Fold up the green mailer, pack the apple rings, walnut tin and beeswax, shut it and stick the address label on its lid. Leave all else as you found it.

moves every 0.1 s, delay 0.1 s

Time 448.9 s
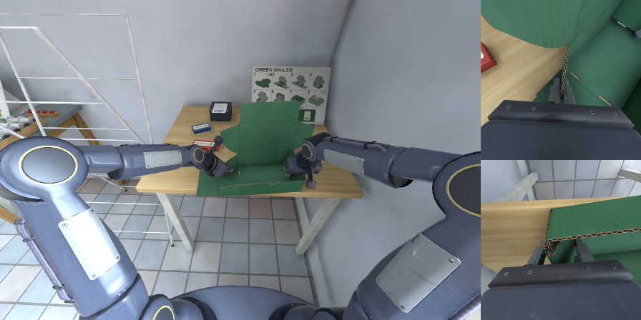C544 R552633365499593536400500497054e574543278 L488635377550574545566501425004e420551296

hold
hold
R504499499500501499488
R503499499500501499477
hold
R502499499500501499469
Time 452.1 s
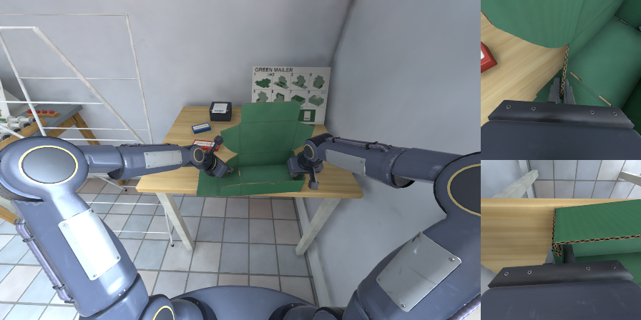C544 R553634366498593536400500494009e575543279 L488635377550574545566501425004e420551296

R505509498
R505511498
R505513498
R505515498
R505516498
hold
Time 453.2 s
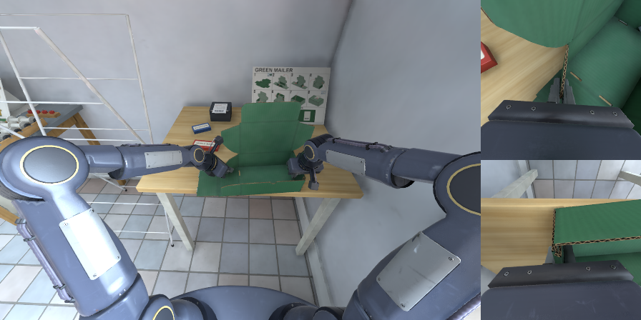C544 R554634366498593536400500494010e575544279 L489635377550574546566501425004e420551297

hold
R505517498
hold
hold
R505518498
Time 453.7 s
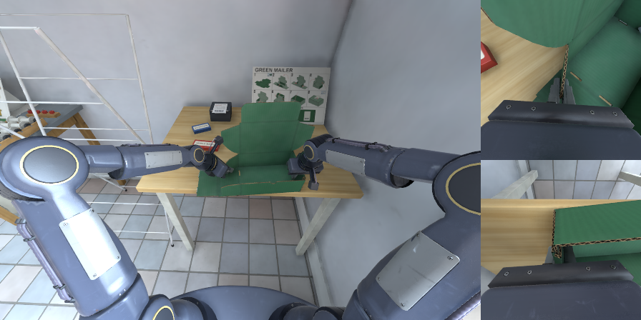C544 R554635366498593536400500494009e575544279 L489635377550573546566501425004e420551297

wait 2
R505518498500502499508
R505519498
R505519498500502499500
R505520497499502499500
hold
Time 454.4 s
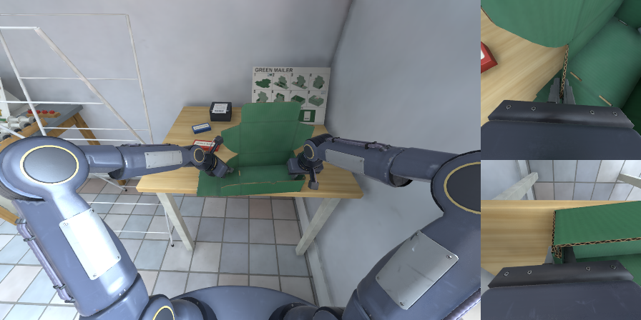C544 R554635366498594534400500494010e575544280 L489635377550573546566501425004e420551297

R505519498
R505520498501502499500
R505520498501502499500
R505520498500502499500
R505520498
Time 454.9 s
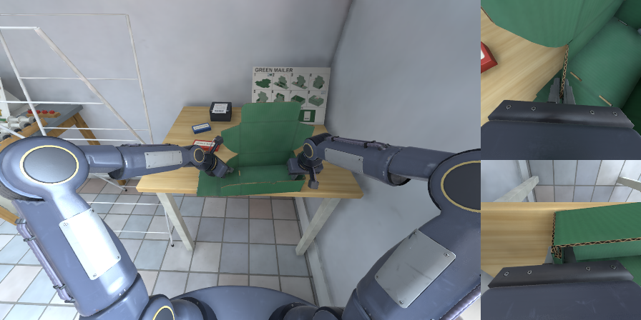C544 R554636365498595532400500495010e575544281 L489635377550573546567501425004e420551297

hold
hold
hold
R505520499502501499508
hold
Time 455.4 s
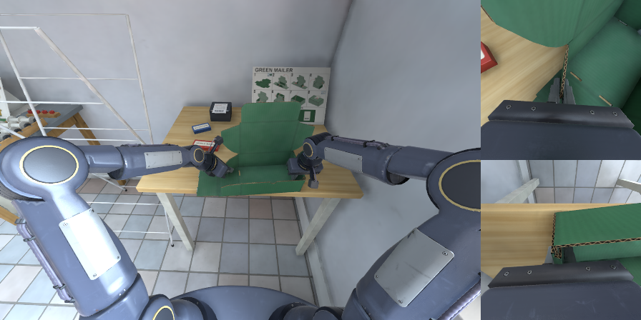C544 R554636365498595530400500495010e575545281 L489635377550573546567501425004e420551297

R505521500
R506521500
R506522500
hold
R506523500
hold
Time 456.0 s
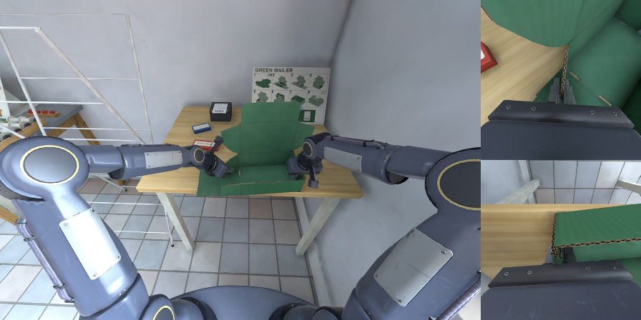C544 R554636365498596529400500495010e575545282 L489635377550573546567501425004e420551297

hold
R500501501500500500500
hold
hold
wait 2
R499500500500500500500
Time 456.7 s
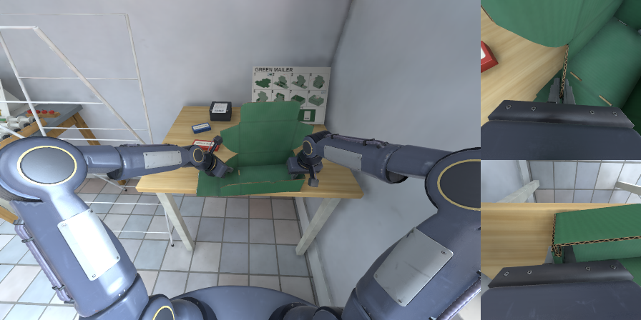C544 R553636365498596528400499494010e575545281 L488635377550573546567501426004e420551296

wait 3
R500501500500500500510
R504511499502501499506
R507522499504502499500
R508524497504503499500
R507524496
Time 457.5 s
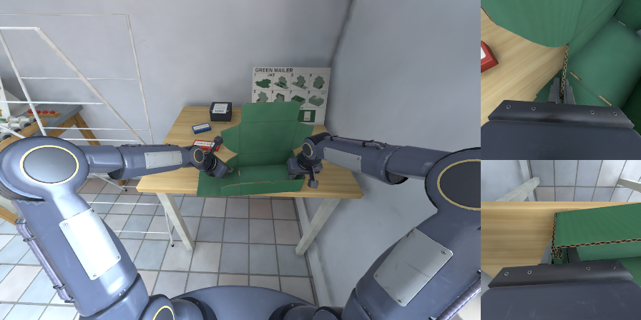C544 R554636366499595531400500495020e576545282 L488635377550573546567501426004e421551297

hold
R507523497
R507518498504501498500
R506513498506501498500
R506507498507501498500
R505502498508501499500
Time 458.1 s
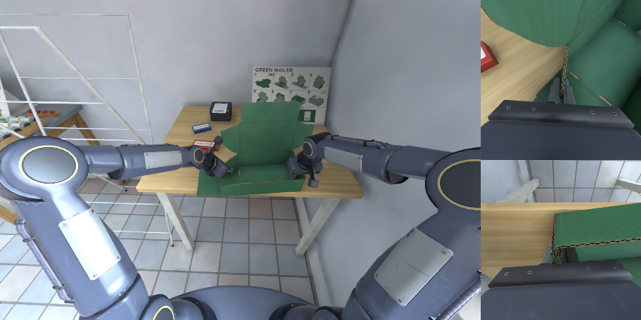C544 R554636365498596529400499495017e576545281 L488635377550573546567501426004e420551296

R505497499508501499500
R504493499508501499500
R503494500
hold
hold
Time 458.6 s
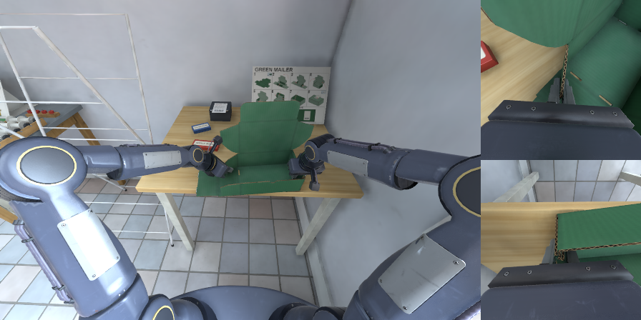C544 R554634364499593536400500496017e576543277 L488635377550573546567501426004e420551296

R500496501502501499503
R498494503
R498495509502500500500
R498498515502500500500
R499500518503500500500
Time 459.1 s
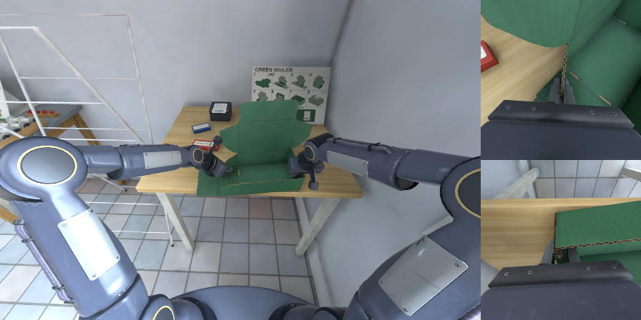C544 R554632366499592538400501496020e575543277 L488635377550573546568501426004e420551296

R499499516
R500500510
hold
hold
R500500500
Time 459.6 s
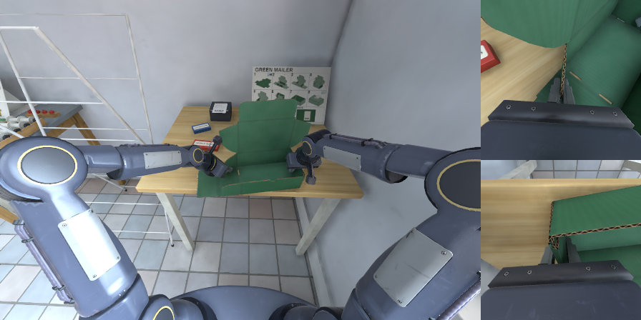C544 R553632372499591541400501496020e575544281 L487635377549574547568501426004e420551296

R500500500500500500497
R500500500497500500500
R500500500493500499500
R499501501493500499500
R498501501495501499497
R498502501
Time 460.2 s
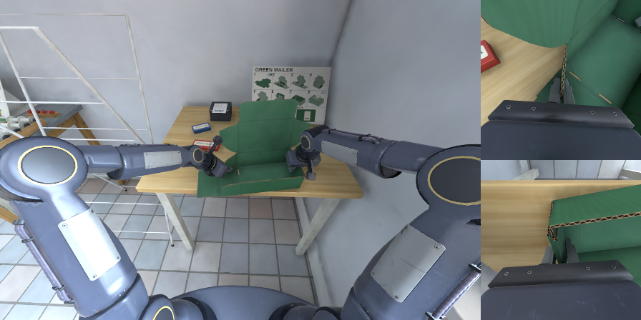C544 R553632372499594533400501496016e574546284 L487635377549574546568501426004e420551296

R498502501499500499497
R498502501
R499502501500500500497
R499503501502500500500
R499506502
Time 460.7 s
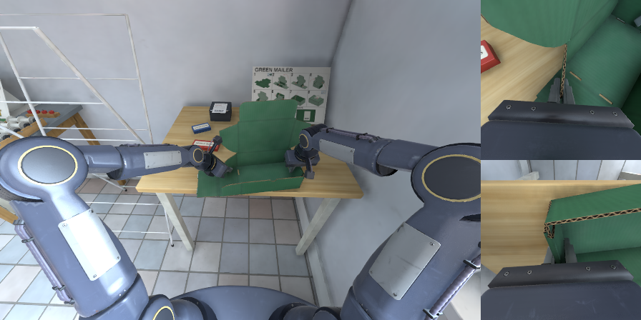C544 R553633373499595532400501495012e574546285 L487635377549574547568501426004e420551296

R500508502503501499500
R500510502503501500500
R500510502503501499500
R500512502503501499500
R500514503504500499500
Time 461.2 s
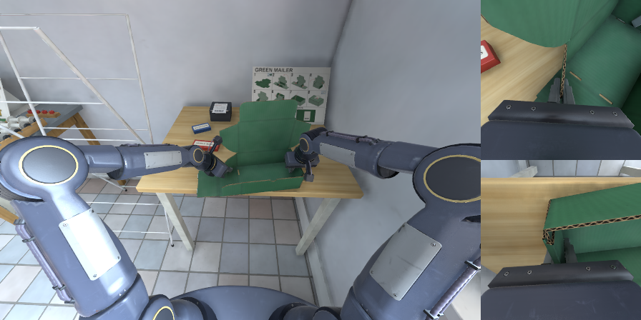C544 R553634374499593536400501496013e574546285 L487635378549574547568502426004e421551296

R501516503
R501516503
R501516503503501500500
hold
hold
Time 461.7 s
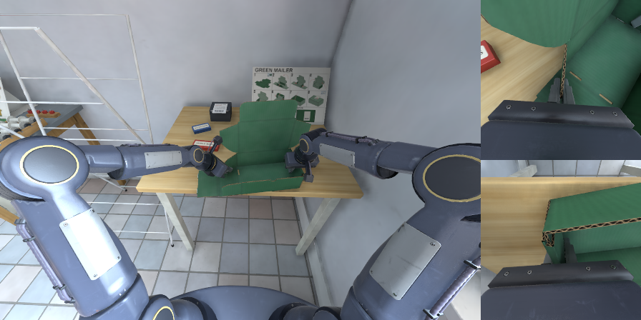C544 R553634374499593536400500496013e574546286 L487635378549574547568502426004e421551297

R501516503504500499500
R501516504
R502517504505500499496
R502518504505500499508
hold
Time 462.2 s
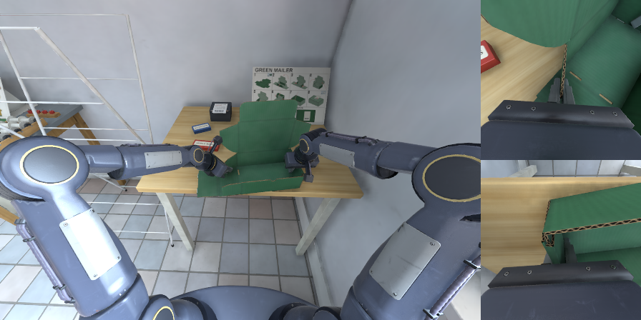C544 R553634374499593536400501496013e574546286 L487635378549573547568502426004e421551297

R502519504
R503520504506500499500
hold
R503520504
hold
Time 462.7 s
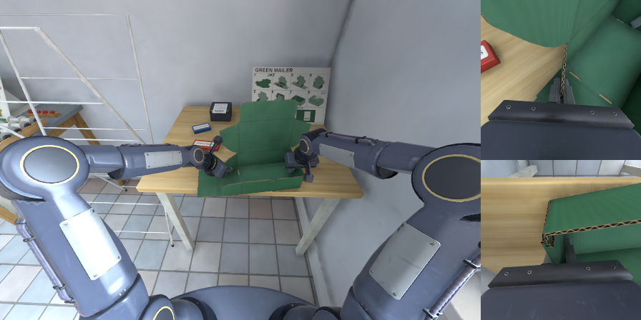C544 R553635374499593536400501496013e575546286 L488635378549573547568502426004e421551297

hold
hold
R503521505
hold
R503522505
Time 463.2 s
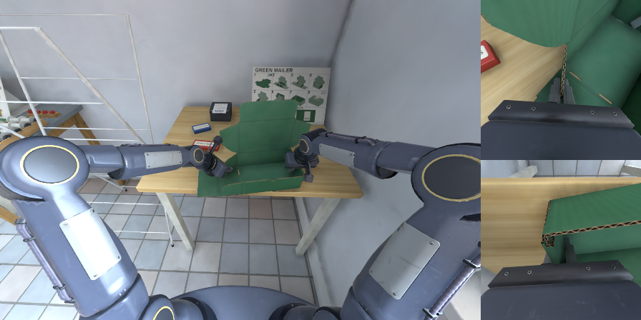C544 R553635374499593536400501496013e575546286 L488635378549573547568502426004e421551297

R503522505507500500500
hold
R503523505
hold
R504524505
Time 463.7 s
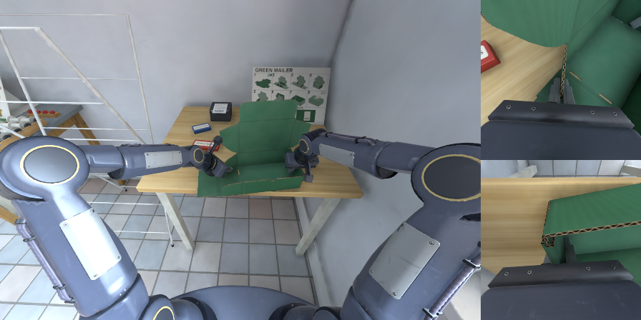C544 R553635374499593536400500496013e575546286 L488635378549573547568502426004e421551297

hold
hold
R504524505
hold
hold
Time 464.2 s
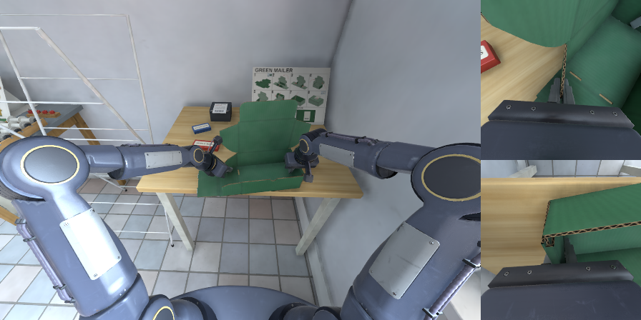C544 R553635374499593536400500496013e575547286 L488635378549573547568502427004e421551297

hold
R503519504506500499490
R503515503504500499500
R502510502503500499500
R500505500503500499500
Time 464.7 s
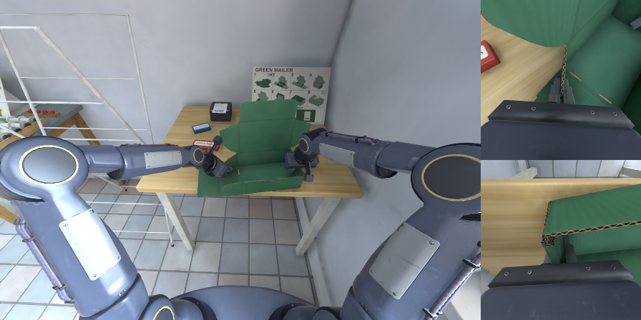C544 R553635373499594535400500496012e575546286 L488635378549573547568502426004e421551296

R499503496502501498500
R498502492502502498500
R497502488503503497500
R496502487503503497500
R495502487503503498500
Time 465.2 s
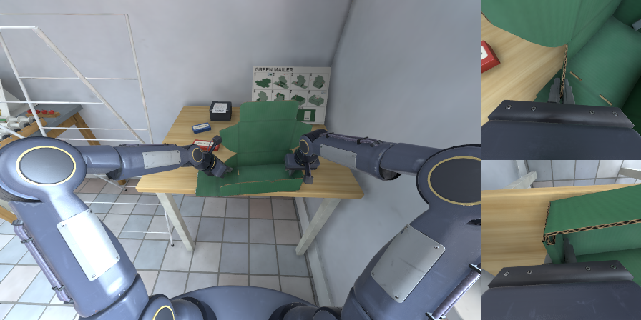C544 R552635370499594534400499500011e574545284 L487635377550574546567501425004e420551295

R495502487503503498500
R494501487
R494501488503502498500 L496515499498497503505
R494501492 L496515500498497503505
hold
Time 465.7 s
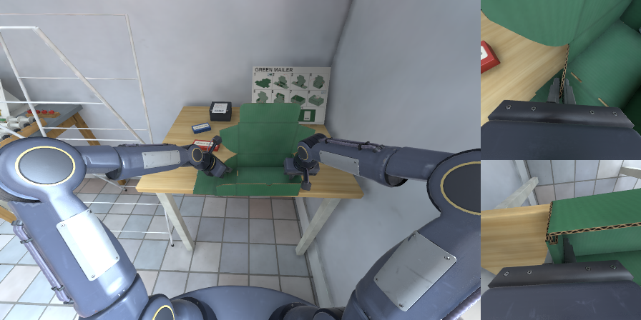C544 R551635364502594534400500505010e573543280 L487635377550574546566502425006e419551295

L496515500497497502505
hold
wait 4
R497500500503500498516
R498498499503501499540
R499496496503503499540
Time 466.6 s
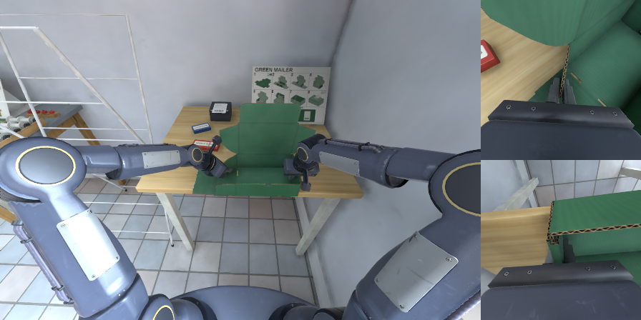C544 R551635363502594534400500504010e573543279 L487635377550574546567501425006e419551296

R501494493503506499540
R503494490501510500540
R504496487498514501540
R503498485495520502540
R502500482493527503540
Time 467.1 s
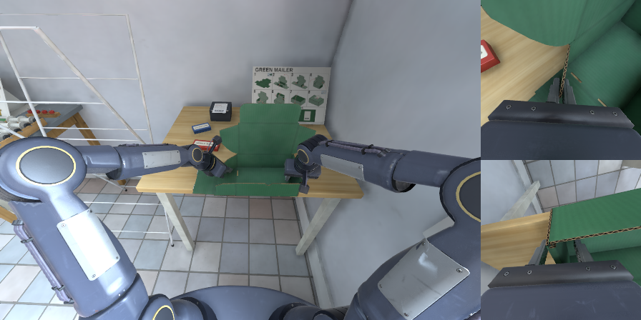C544 R552632359506594533402500518058e573541275 L487635377550574546567501425006e420551296

R499501483493529504534
R496501485493530505522
R493501488494529505500 L496515500498498503500
R491501489494530506500
R490501491494530507500
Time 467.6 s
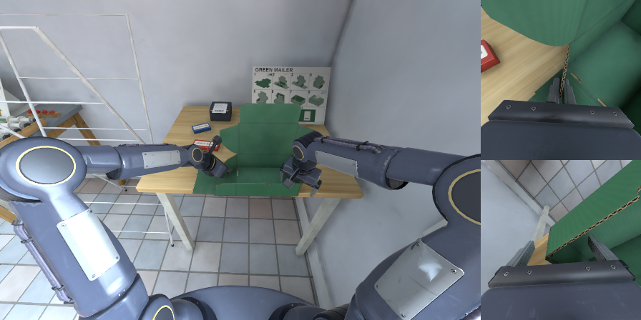C544 R551632351512598517423498564109e570541276 L487635377550574546567501426006e420551296

R489501494494529507500
R488501496495528508500
R487501499497528510500e494501504
R487501502497529511500
R488500505498527510500
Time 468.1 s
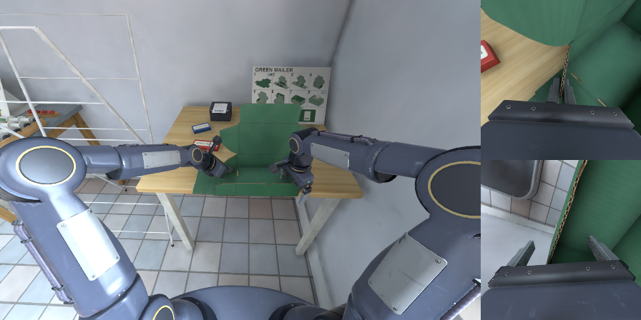C544 R545633348503600504466497594109e567541279 L487635377550574546567501425006e420551296

R492501510498520508500
R493502514499514507500
R496503517500508505500
R497502517500505504500
R499501511
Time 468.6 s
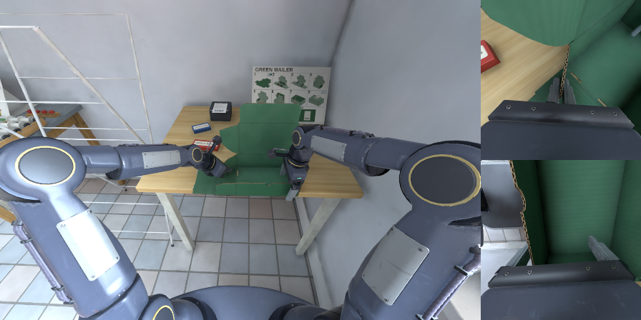C544 R541633354490599503500497600109e566543283 L487635377550574546567501425006e420551295

hold
R499500500
hold
hold
hold
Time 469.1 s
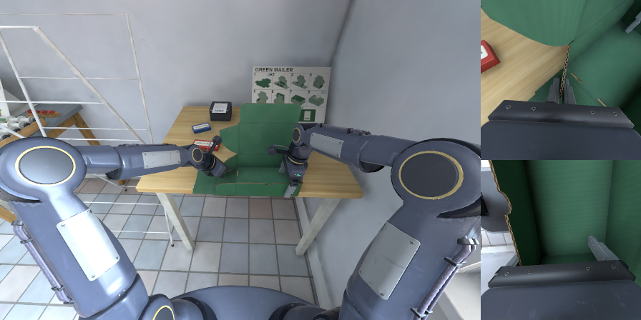C544 R540634356488599503502497600109e566544286 L487635377550574546567501425006e420551296

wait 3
R500504498498500501500 L496515500498498503490
R500508496495500501500
R501511496493500501500
R500511497493500501500 L496515500497497503510
R501513496492501501500 L497513500496496504510
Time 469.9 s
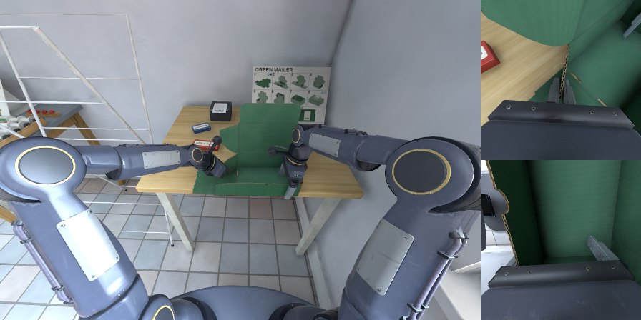C544 R540636356486599497501503600108e566545288 L487635377550574546566502425006e420551296

R501517495491501500500 L498512500495496505525
R501518494492500500500 L500511500495496506500
L503509497495497505500
L503508497495498504500
hold
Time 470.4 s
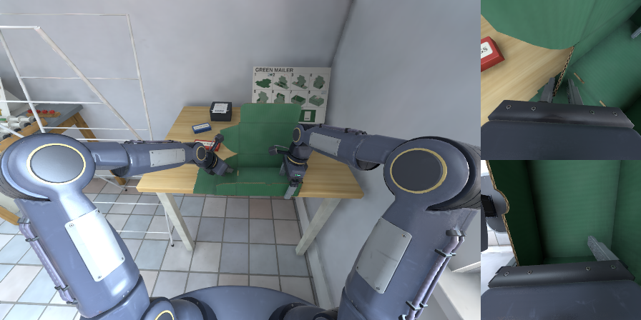C544 R541636356486599496502504600108e566546289 L487635378543578546571502429028e425549295

hold
hold
hold
L501500493499501499504
L496491489499502497522
R501517494491500500503 L485486486499504496500
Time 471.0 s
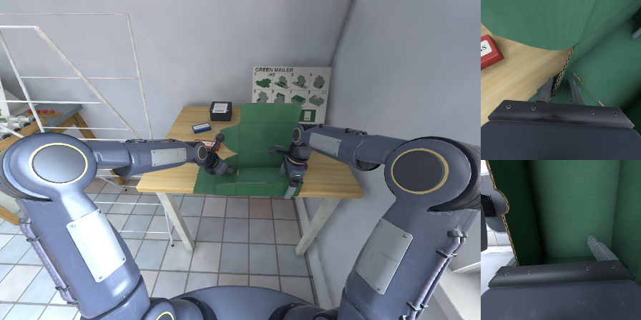C544 R541636356486599497502504600108e566545289 L487635377543578545571501430030e426548294

L477485484500508497537
L475491484500511501500
L476495486499514505532
L477498488499516508500
L478499490500517509520
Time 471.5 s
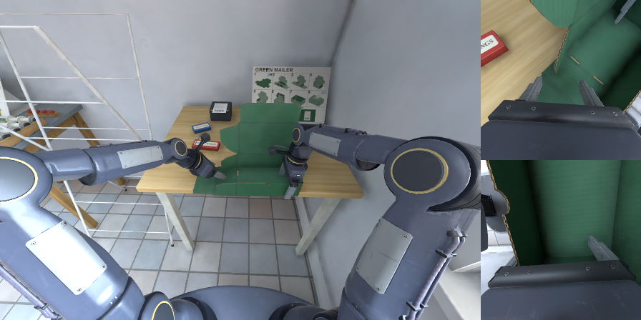C544 R541636356486599496502504600109e566545289 L476629369550578537559501420081e414548286

L480500487500517510500
L485499483501516510511
L494499474505514510500
L505498468508512508500
L519499478506508505500
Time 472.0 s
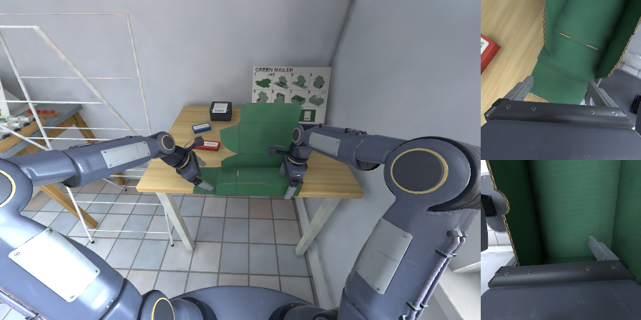C544 R541636355486599496502504600109e566545289 L467629360545586526533511406110e413546280

L527502497502503501500
L523505516496499497500
L512506529492496495500
L504505532490495495500
L503504528492494496500
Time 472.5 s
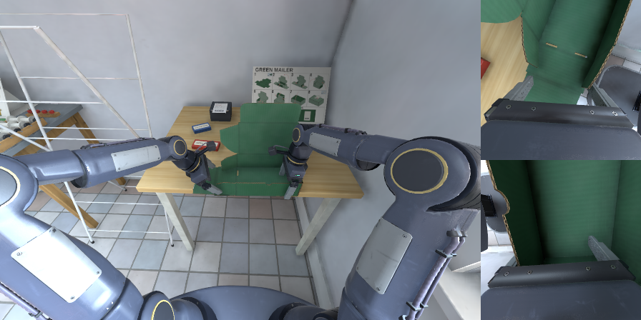C544 R541636356486599496502504600109e566545289 L476630360545586524529512405110e414547284

L503502524494495497500
L505502519496498498500
L508501511498504499500
L510500503499510500500
L511500495500513500500
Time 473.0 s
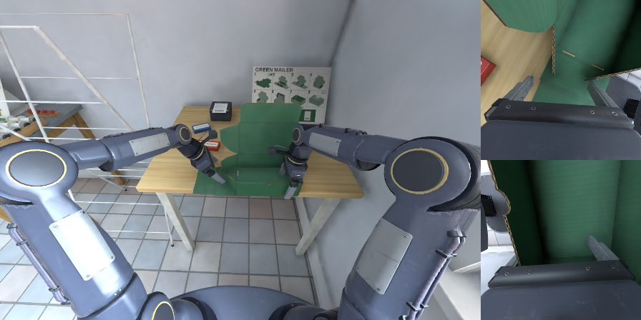C544 R541636355486599496502504600109e566545289 L478631371549586517532500405110e415554297

L510501488500513500500
L508500483500511500500
L507500483500509500500
L504500489500505500500
hold
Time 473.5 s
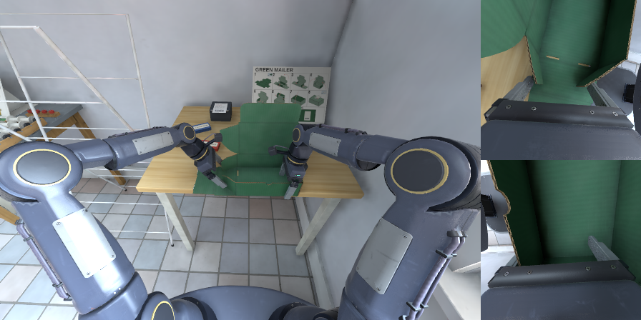C544 R541636355486599496502504600109e566545289 L482631365551586506512500401110e415555298

hold
L500500501500500500460
hold
hold
hold
hold
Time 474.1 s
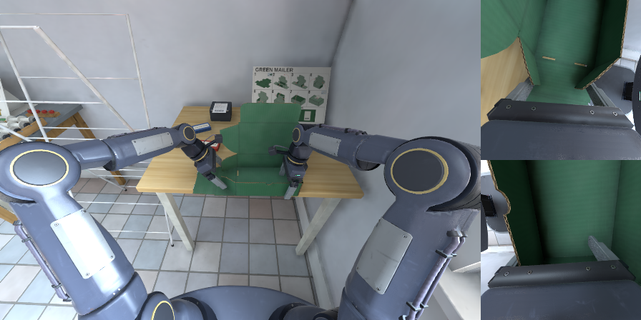C544 R541636355486599496502504600109e566545289 L482631364551586505510500400098e414555298

hold
L501501500
hold
L502501500
L508500500499502504500
L516501499499505508500
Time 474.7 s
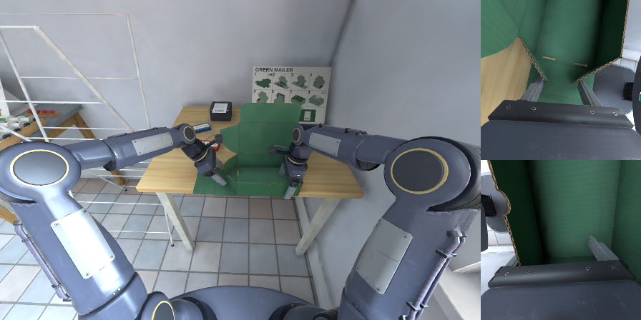C544 R541636355486599496502504600109e566545289 L483631364551586505510500400070e415555298

L522500499499507511500
L524500498499507512504
L525500499500505511500
L524501500500503510509
L523501500500501509500
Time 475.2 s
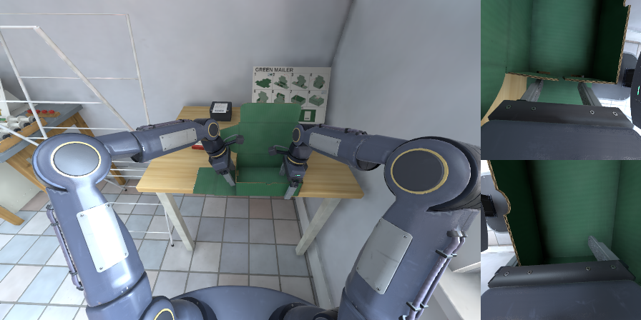C544 R541636355486599496502504600109e566545289 L493631363534594500500500400077e425555304

L523500500500500509505
L521500500500500508500
L518500501500500507505
L515500501500500506500
L513500501500501505500
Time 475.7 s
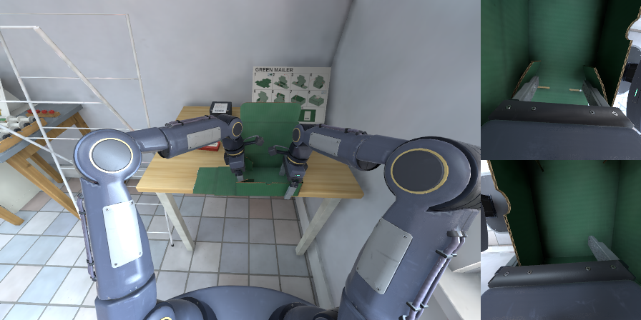C544 R541636355486599496502504600109e566545289 L502631363519598500500500400089e437555308

L509500501
L504501501500500501500
L501500500
hold
hold
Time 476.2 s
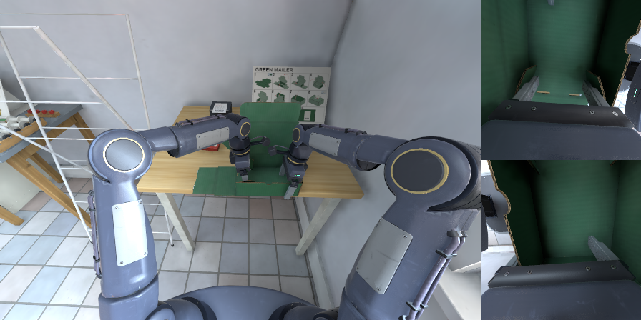C544 R540636355486599496502504600109e566545289 L505631363516599499500499400089e442556310

hold
L501501501
L500501502
hold
hold
hold
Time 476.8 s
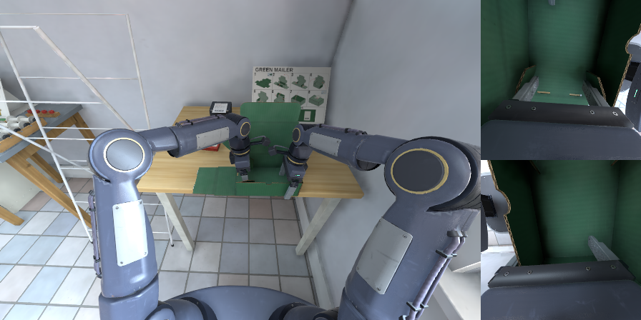C544 R540636355486599496502504600109e566545289 L504631364516599499500499400089e442556310

L490500500500500500490
L478500499500500500490
L466500499500500500490
L458499498501500501500
L455497491503499503500
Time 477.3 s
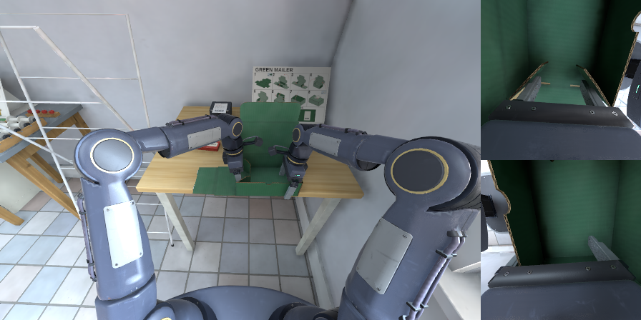C544 R540636355486599496502504600109e566545289 L497631364516599500500500400079e437555308

L457496481506499505514
L462494471510500507500
L469494464512500508510
L473500460513499509500
L475509460511499508504
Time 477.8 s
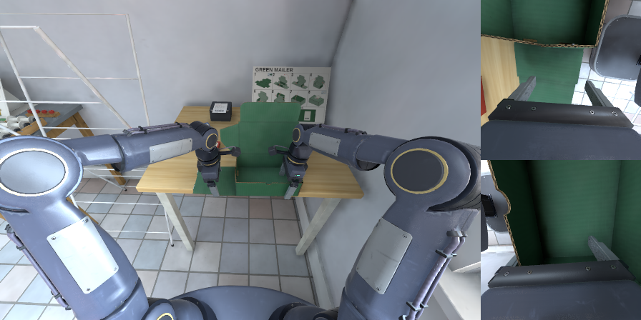C544 R541636356486599496502504600109e566545289 L476629352507599514500514401102e426544287

L477519461509499506500
L480527463508499505504
L484532469507499504500
L486536475506499503500
L491539487
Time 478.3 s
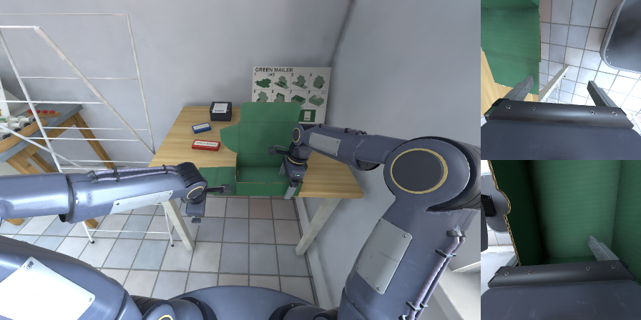C544 R541636356486599496502504600109e566546289 L464639333497595531499531405110e422539269

L494543493
L499533506
L500521512
L500511516
L500505516
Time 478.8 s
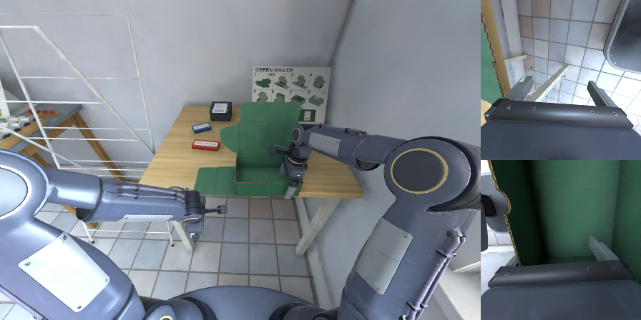C544 R541636356486599496502504600109e566545289 L461656332495594534500534406110e425541280

L501502510
hold
hold
hold
L501488502503500502500
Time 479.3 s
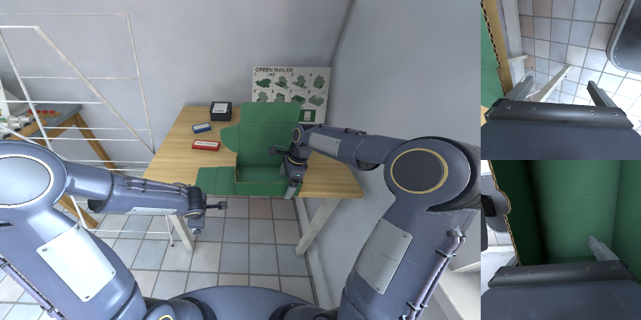C544 R541636356486599497502504600109e566545289 L461658336495594534500534406110e426543284

L502475502506500503500
L506466502508499502500
L510464502508497502500
L516463503508496501500
L521465504508496501500
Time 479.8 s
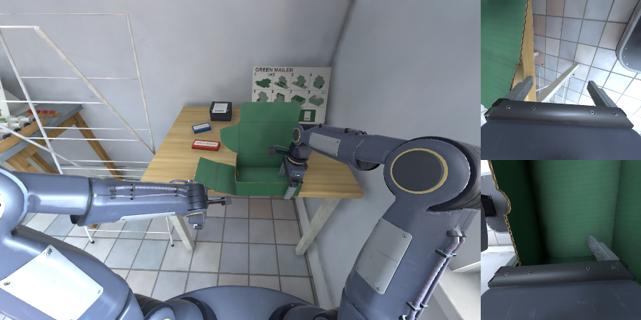C544 R541636356486599496502504600109e566546289 L464643337491589544501545411110e425539274

L526468505508495500500
L530472505507494499500
L532476506507494499500
L535479507507495500500
L536481508506496499500
